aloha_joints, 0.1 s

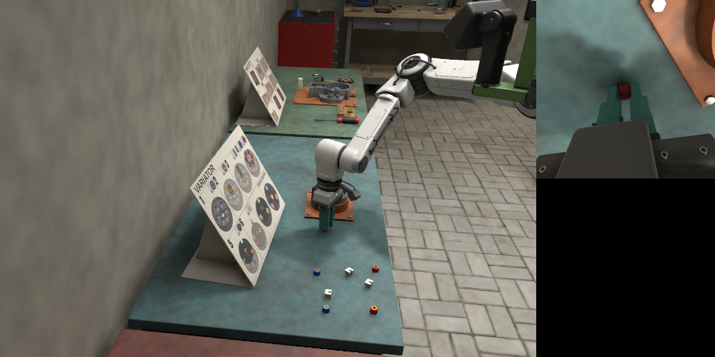R joints 33 85 -125 108 73 -59 86, 799 84 26, 0 0 -100, -9 -100 0, 13. Torso joints 539. Base. Camera 362 1235 799, 43 -78 -46, -87 -49 1
[0.572, 1.492, -2.176, 1.877, 1.282, -1.023, 1.496, 0.14, 0.539, 0.000, 0.000, 0.000]

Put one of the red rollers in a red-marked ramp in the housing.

[0.576, 1.503, -2.167, 1.889, 1.291, -1.031, 1.497, 0.00, 0.539, 0.000, 0.000, 0.000]
